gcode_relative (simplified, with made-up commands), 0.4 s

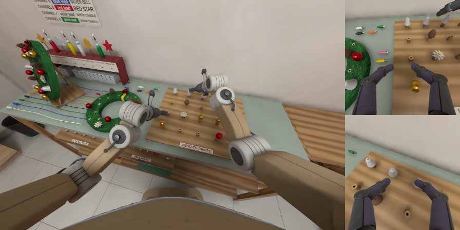R 653 -152 103, 69 9 -71, 13 -99 0, 54, tips 0 -35 146, 0 35 146. L 494 74 102, 69 -19 -70, -26 -97 0, 38, tips 0 28 146, 0 -27 147. Base. Head 0 50. Camera 100 0 541, 64 0 -77, 0 -100 0

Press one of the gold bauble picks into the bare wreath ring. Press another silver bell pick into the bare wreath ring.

T1 G91 G1 X10.3 Y-23.5 Z-8.0 A0.0 B-0.2 C-2.3 S43.6
T1 M100 (thumb) 0.0 5.1 0.0
T1 M100 (index) 0.0 -4.9 -0.7
T2 G91 G1 X-22.3 Y-9.5 Z-7.1 A0.0 B0.0 C-1.2 S44.0
T2 M100 (thumb) 0.0 3.3 0.0
T2 M100 (index) 0.0 -3.1 -0.1
M100 (base) 0.2 0.3 0.0
